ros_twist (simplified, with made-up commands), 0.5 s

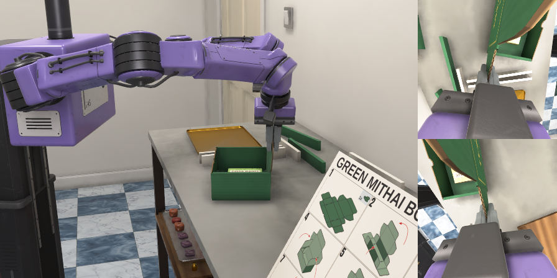R 596 -58 167, -4 31 -95, 100 6 -2, 6. L 578 255 167, -1 -31 -95, -100 -6 2, 6. Base. Camera 607 -1303 539, -13 95 -27, 99 13 -3

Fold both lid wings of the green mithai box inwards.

right_twist: {linear: {x: -0.047, y: 0.013, z: 0.002}, angular: {x: -0.03, y: 0.00, z: -1.02}}
right_gripper: {position: 0.000}
left_twist: {linear: {x: -0.045, y: -0.018, z: 0.001}, angular: {x: 0.02, y: 0.00, z: 1.02}}
left_gripper: {position: 0.000}
cmd_vel: {linear: {x: 0.000, y: 0.000}, angular: {z: 0.000}}
